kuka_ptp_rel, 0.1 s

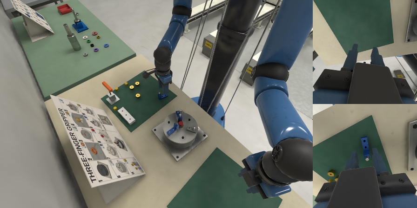R joints -26 -13 104 0 -90 -137, 321 -96 79, 0 0 -100, 28 96 0, 36. L joints 27 19 93 0 -111 -56, 489 426 223, 0 0 -100, -48 -88 0, 35. Torso joints 834. Base. Camera 730 320 763, -37 -44 -82, -72 69 -5

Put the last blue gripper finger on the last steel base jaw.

R: PTP_REL {A1 -0.25, A2 0.17, A3 -1.83, A4 0.01, A5 1.65, A6 0.74}
